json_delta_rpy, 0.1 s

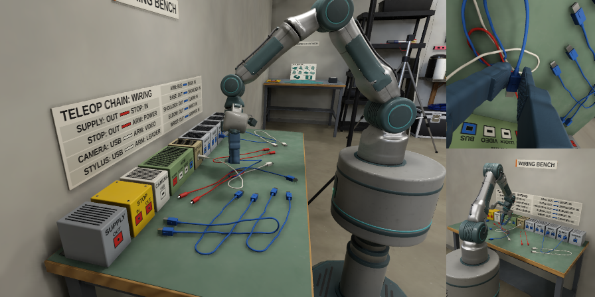R 469 349 897, -16 23 -96, -53 80 28, 15. Base. Camera 93 1097 1239, 46 -82 -34, -87 -49 0

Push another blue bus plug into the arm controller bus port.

{"arm": {"position": {"x": 22.2, "y": 7.1, "z": -3.1}, "rotation": {"roll": 0.1, "pitch": -0.1, "yaw": -5.5}, "grip": 0.00}}
